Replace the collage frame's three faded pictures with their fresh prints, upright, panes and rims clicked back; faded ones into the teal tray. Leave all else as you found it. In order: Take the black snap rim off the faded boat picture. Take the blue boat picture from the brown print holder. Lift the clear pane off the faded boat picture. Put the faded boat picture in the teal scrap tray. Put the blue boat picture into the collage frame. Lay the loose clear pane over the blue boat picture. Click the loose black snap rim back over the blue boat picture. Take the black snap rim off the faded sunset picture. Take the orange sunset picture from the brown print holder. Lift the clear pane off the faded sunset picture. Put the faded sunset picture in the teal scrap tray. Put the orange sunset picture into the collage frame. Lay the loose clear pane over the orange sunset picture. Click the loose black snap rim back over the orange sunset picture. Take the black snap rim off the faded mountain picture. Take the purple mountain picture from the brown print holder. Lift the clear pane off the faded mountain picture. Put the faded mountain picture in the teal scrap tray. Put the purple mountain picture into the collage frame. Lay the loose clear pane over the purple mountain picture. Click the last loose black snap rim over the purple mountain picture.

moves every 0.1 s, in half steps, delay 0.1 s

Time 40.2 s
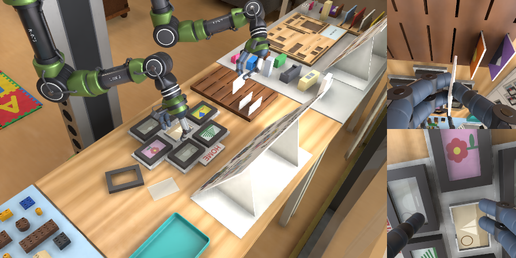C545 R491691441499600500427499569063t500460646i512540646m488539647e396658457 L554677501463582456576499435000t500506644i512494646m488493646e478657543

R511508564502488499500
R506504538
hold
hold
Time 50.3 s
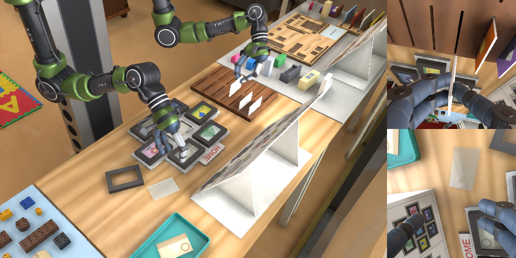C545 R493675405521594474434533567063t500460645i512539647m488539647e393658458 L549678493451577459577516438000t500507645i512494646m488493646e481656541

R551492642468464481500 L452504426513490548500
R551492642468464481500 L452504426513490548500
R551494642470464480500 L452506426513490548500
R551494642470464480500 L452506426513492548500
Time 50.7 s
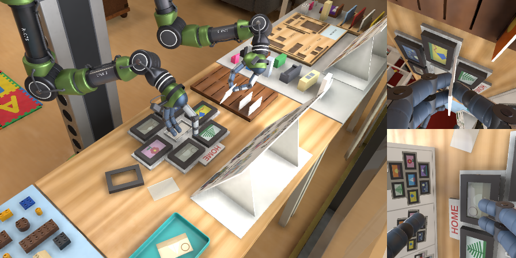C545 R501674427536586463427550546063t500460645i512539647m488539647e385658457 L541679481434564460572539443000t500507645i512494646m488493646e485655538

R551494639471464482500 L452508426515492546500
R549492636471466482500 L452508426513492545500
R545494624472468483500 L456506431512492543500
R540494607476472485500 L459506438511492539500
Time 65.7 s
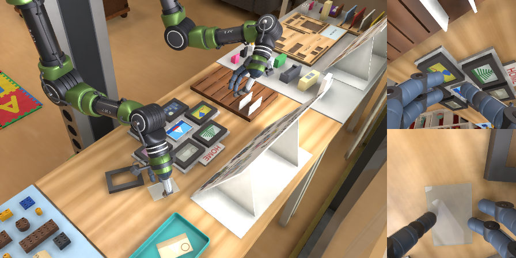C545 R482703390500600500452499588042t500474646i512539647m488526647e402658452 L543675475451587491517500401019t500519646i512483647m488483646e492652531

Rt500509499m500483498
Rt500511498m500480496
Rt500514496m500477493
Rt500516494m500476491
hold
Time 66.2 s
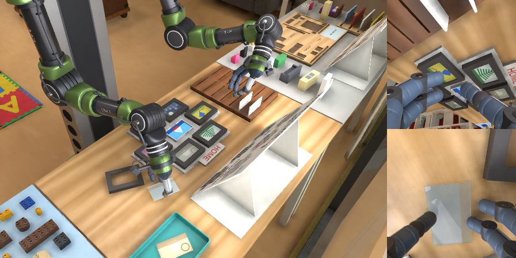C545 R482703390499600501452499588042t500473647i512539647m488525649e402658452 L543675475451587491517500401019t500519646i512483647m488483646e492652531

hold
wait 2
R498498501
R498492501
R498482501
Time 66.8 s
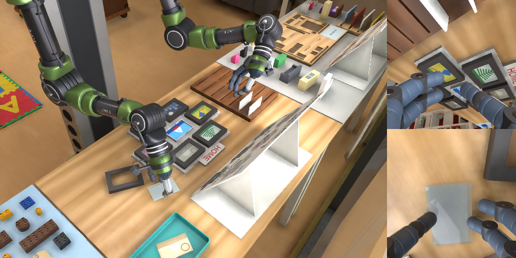C545 R482703390499600501452499588041t500474646i512539647m488526649e402658452 L543675475451587491517500401019t500519646i512483647m488483646e492652531

R500468503500498500500
R500450507
R502438519500496500500
R509440553502490499500
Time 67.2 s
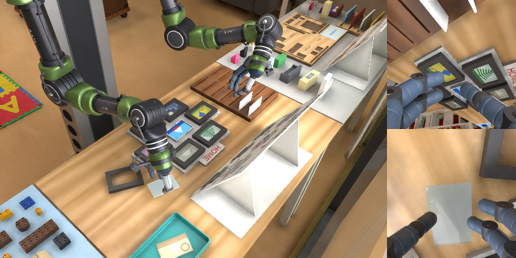C545 R482696391499600501451499587041t500474646i512539647m488526649e403658452 L543675475451587491517500401019t500519646i512483647m488483646e492652531

R515450591502484499500
R520466624503478500500
R524478642501474502500
R525490651503472500500
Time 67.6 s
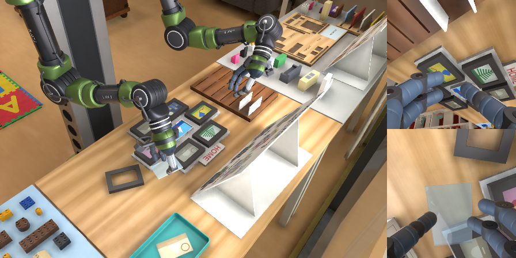C545 R485690407499600501442499582041t500474646i512539647m488526649e400658455 L543675475451587491517500401019t500519646i512483647m488483646e492652531

R525498654503472500500
R525506654503472500500
R524510649503474500500
R523514638503476500500
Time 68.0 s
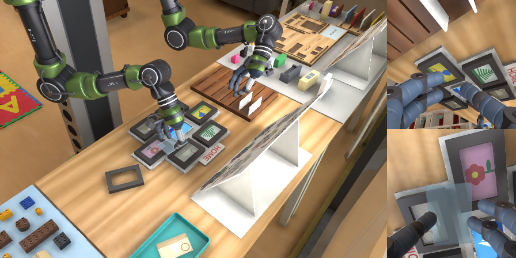C545 R489690431499600501430498572041t500474646i512539647m488526649e396658457 L543675475451587491517500401019t500519646i512483647m488483646e492652531

R521514619504478499500
R515512591504484499500
R511508564503488500500
R505504536
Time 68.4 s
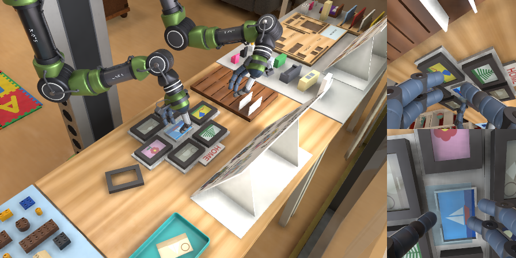C545 R492692447498600502424497565041t500474646i512539647m488526649e396658457 L543675475451587491517500401019t500519646i512483647m488483646e492652531

hold
R499500506502498499500
R500498503
R498498501
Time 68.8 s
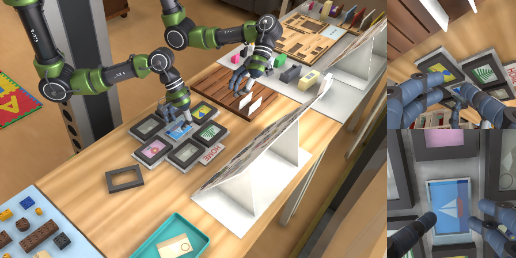C545 R492692450498600503423497563041t500474646i512539647m488526649e396658457 L543675475451587491517500401019t500519646i512483647m488483646e492652531

hold
R498500501500500497500
R500506500500500490500
R502514499502500483500
R499520498501500484500
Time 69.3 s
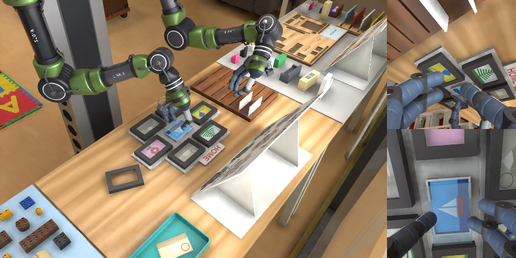C545 R493693450501600503422499563041t500474646i512539647m488526649e394658457 L543675475451587491517500401019t500519646i512483647m488483646e492652531

R499520498
R497516500
R496510501
R493506500
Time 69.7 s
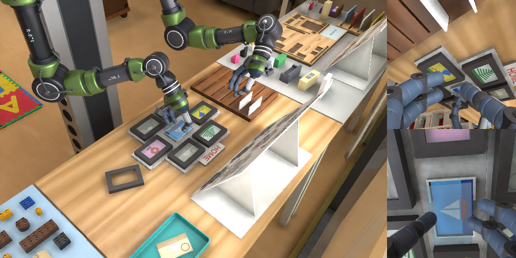C545 R493696449506600503422503563041t500474646i512539647m488526649e391658457 L543675475451587491517500401019t500519646i512483647m488483646e492652531

R490502500
R492502499499500506500
R496504501498500511500
R500506500498500517500
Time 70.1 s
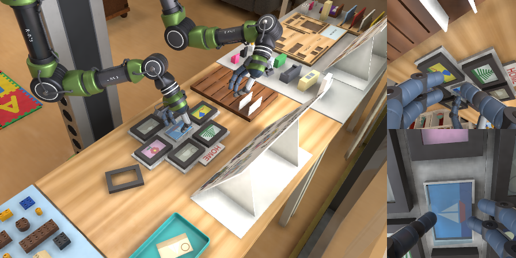C545 R492697449505600503422502563041t500474646i512539647m488526649e391658457 L543675475451587491517500401019t500519646i512483647m488483646e492652531

R503508500496500518500
R503506500498500514500
R500502500t500503500m500494497
Rt500505499m500491495
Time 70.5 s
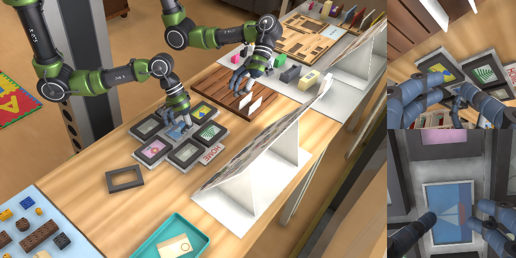C545 R493698450497600502423496563041t500474646i512539647m488526649e396658457 L543675475451587491517500401019t500519646i512483647m488483646e492652531

Rt500507499m500490495
Rt500509498m500486494
Rt500512497m500482493
Rt500514496m500478492
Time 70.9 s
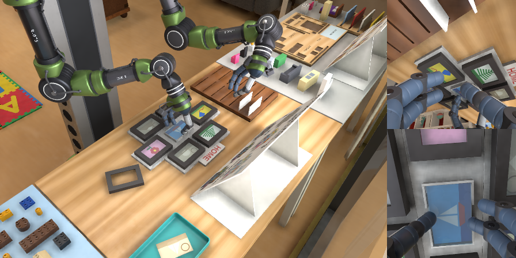C545 R492698450496600502423496563042t500473646i512539647m488526647e396658457 L543675475451587491517500401019t500519646i512483647m488483646e492652531

R497494500
R497486500
R497472500
R497462500t500504499m500494500
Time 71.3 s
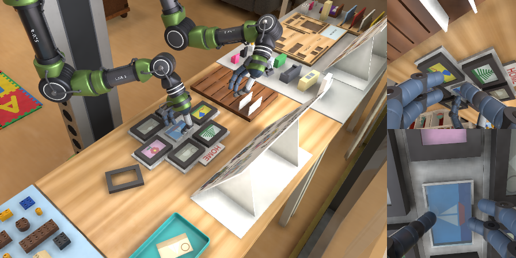C545 R492697450496600502423496563042t500473646i512539647m488526647e396658457 L543675475451587491517500401019t500519646i512483647m488483646e492652531

R498466501t500506498m500490500
R498478501t500508497m500486499
Rt500510497m500482497
Rt500512497m500478494
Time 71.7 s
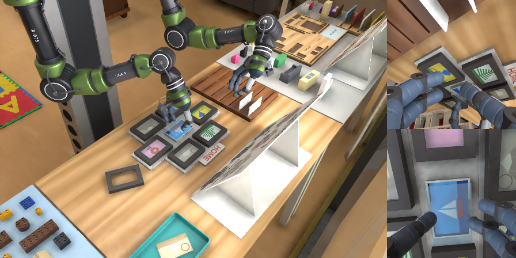C545 R492692450496600502423496563041t500474646i512539647m488526649e397658457 L543675475451587491517500401019t500519646i512483647m488483646e492652531

Rt500514497m500475491
hold
R499500498
R499510498503500488500
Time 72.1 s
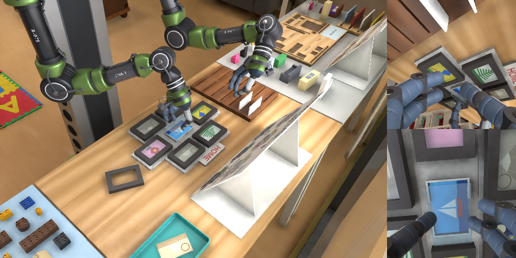C545 R492692450496600502423496563041t500474646i512539647m488525649e398658457 L543675475451587491517500401019t500519646i512483647m488483646e492652531

R502520499506498478500
R500524500506498478500
R500522500
R497516500502500493500
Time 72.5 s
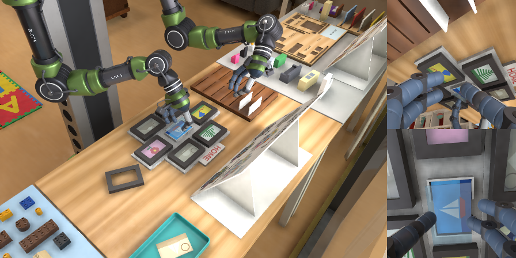C545 R493695449505600504422501563042t500473646i512539647m488525649e392658457 L543675475451587491517500401019t500519646i512483647m488483646e492652531

R494510499
R492504499
R490502500
R493502500499500506500
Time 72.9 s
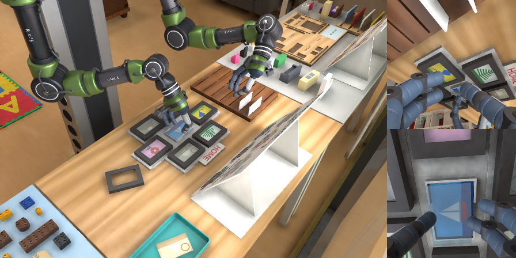C545 R492697449506600505422502563042t500473646i512539647m488525649e390658457 L543675475451587491517500401019t500519646i512483647m488483646e492652531

R496504501498500511500
R500506500498500517500
R503508500496500518500
R502506499496500515500
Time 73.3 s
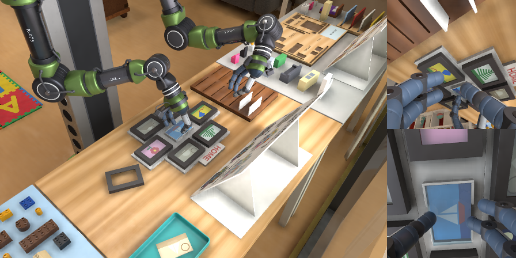C545 R492697449501600504422498563042t500473646i512539647m488525649e394658457 L543675475451587491517500401019t500519646i512483647m488483646e492652531

R500502500
hold
Rt500505498m500493495
Rt500507497
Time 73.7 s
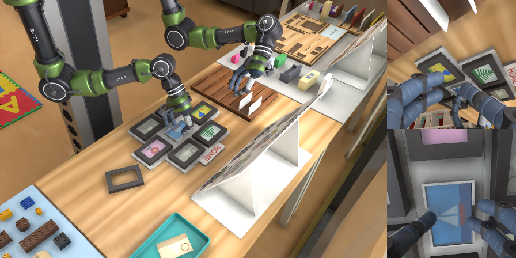C545 R492698450496600503422495563042t500473646i512539647m488525649e396658457 L543675475451587491517500401019t500519646i512483647m488483646e492652531

Rt500509497
Rt500512496m500488494
Rt500513497m500483494
Rt500506499m500491498
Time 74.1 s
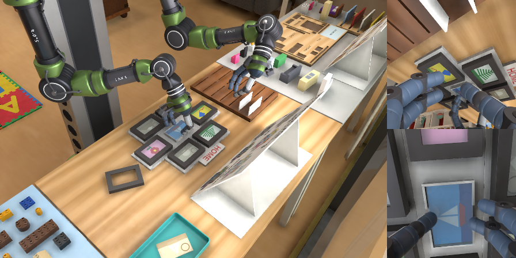C545 R492698449495600503422495563041t500475645i512539647m488527646e396658457 L543675475451587491517500401019t500519646i512483647m488483646e492652531

Rt500499500m500499501
Rt500498500i500502500m500501501
Rt500496500i500503500m500503500
Rt500493500i500506500m500507500
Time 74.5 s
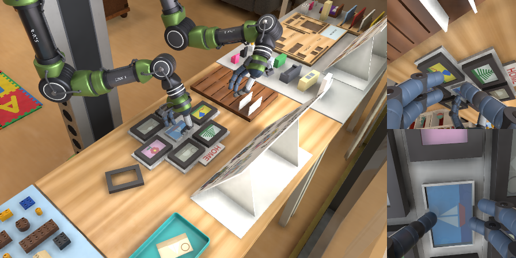C545 R492698449495600503422495563043t500473645i512540647m488527647e396658457 L543675475451587491517500401019t500519646i512483647m488483646e492652531

Rt500483500i500513500m500515500
Rt500480500i500516500m500519500
Rt500484500i500511500
Ri500504500
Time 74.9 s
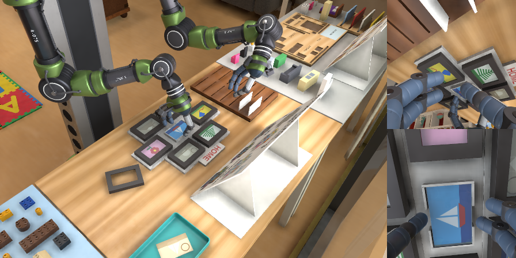C545 R492698449495600503422495563073t500456646i512551647m488543647e396658457 L543675475451587491517500401019t500519646i512483647m488483646e492652531

hold
Rt500497500i500505499
Rt500496500
R497498500i500506499
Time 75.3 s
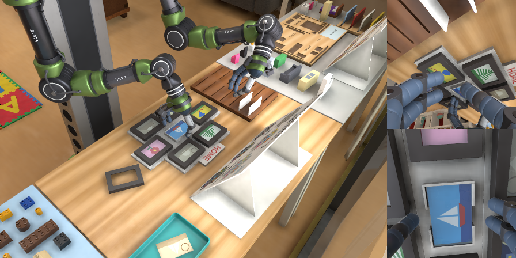C545 R492698449495600503422495563080t500453646i512551647m488548647e396658457 L543675475451587491517500401019t500519646i512483647m488483646e492652531

R497492500i500507499
R499484498t500496500i500500499
R500474500t500496499i500495500
R492466493500502500500i500493501
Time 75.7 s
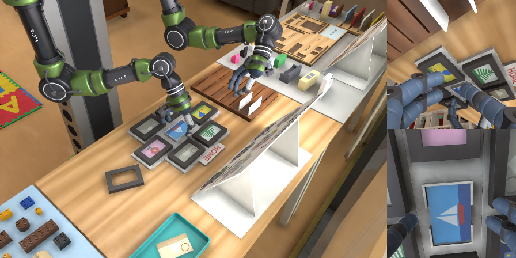C545 R492696449495600503422495563085t500449646i512554646m488548647e397658457 L543675475451587491517500401019t500519646i512483647m488483646e492652531

R482460479500506500500t500500499
R461462454499514498500t500502500
R439470425499524498500i500498500
R420478403499530498500
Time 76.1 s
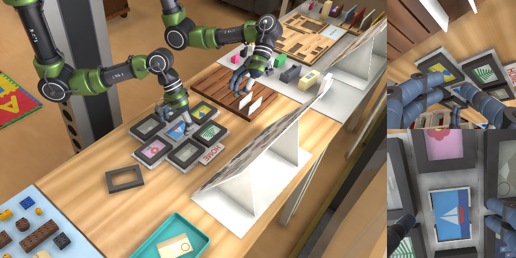C545 R488690444496600503426495567082t500449645i512549647m488548647e394658457 L543675475451587491517500401019t500519646i512483647m488483646e492652531

R408486389499534498500
R403492383497536500500
R400498380496538498500
R399504378494540499500
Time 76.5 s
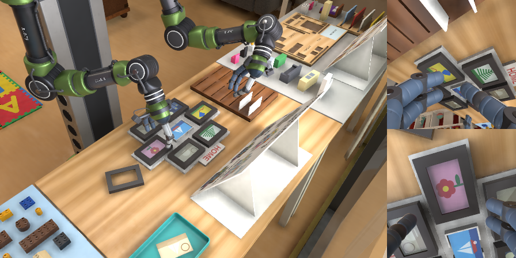C545 R474689425498600503440496580081t500450645i512548647m488548647e385658460 L543675475451587491517500401019t500519646i512483647m488483646e492652531

R399510378494538499500
R405514386494536499500
R415514399496532498500
R431512417497526500500
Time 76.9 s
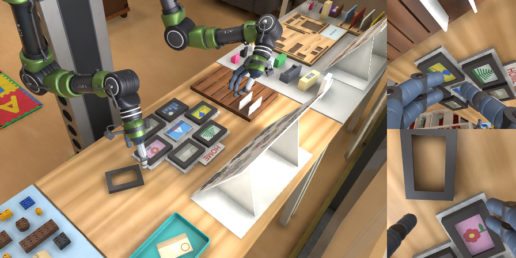C545 R459691407500600502457498590081t500450645i512548647m488548647e381657465 L543675475451587491517500401019t500519646i512483647m488483646e492652531

R447510439497520500500
R467506459
R482504479498508501500
hold
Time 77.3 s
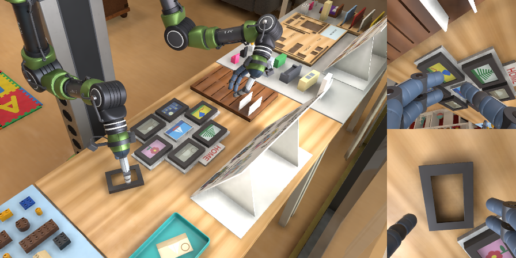C545 R453692399500600502465498594081t500450645i512548647m488548647e382657467 L543675475451587491517500401019t500519646i512483647m488483646e492652531

R496500498498502501500
hold
R498498501
hold
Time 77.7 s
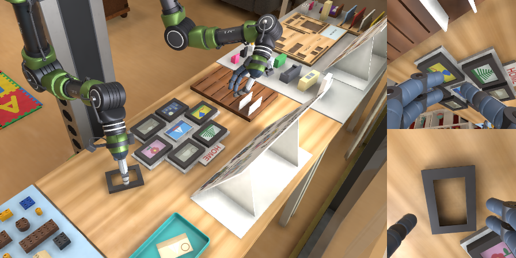C545 R453692398499600501466499594081t500450645i512548647m488548647e382657467 L543675475451587491517500401019t500519646i512483647m488483646e492652531

hold
R498512501
R500526500
R497540500
R497544500
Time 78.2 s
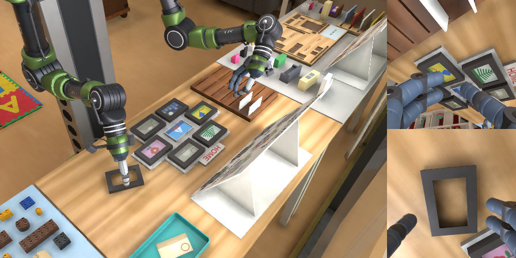C545 R453695398499600501466499594081t500450645i512548647m488548647e381657468 L543675475451587491517500401019t500519646i512483647m488483646e492652531

R497542500
R498536501
R498528501
R498520501
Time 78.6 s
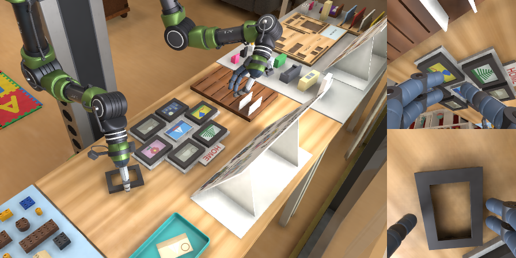C545 R453701398499600501466499594081t500450645i512548647m488548647e381656468 L543675475451587491517500401019t500519646i512483647m488483646e492652531

R498512501
hold
hold
hold
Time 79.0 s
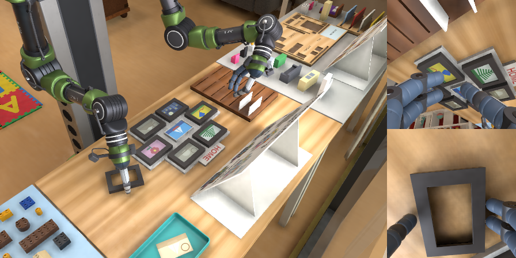C545 R453703398499600501466499594081t500450645i512548647m488548647e380656469 L543675475451587491517500401019t500519646i512483647m488483646e492652531

hold
Rt500509501i500492500m500492500
Rt500504500i500498500m500499500
Rt500511500i500492500m500492500
Rt500519498i500486499m500486499
Rt500525496i500480498m500480498
